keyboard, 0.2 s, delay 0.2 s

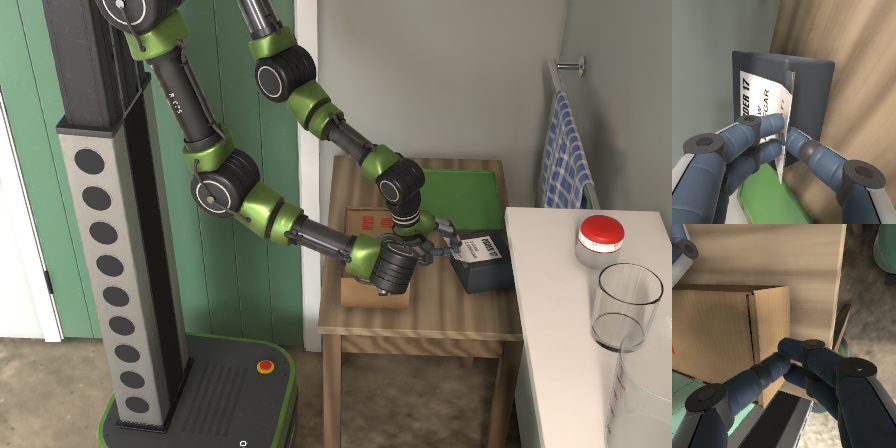R 106 1236 1397, 2 90 43, 4 43 -90, 0, tips 0 -4 144, 12 4 146, -12 6 146. L 252 1263 1537, 73 65 19, -64 76 -16, 0, tips 0 6 144, 12 -8 146, -12 -8 146. Base. Camera 1357, 0 61 79, 100 0 0

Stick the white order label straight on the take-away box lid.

L> d9 r22 w2 i1 l2 thumb 0 2 0
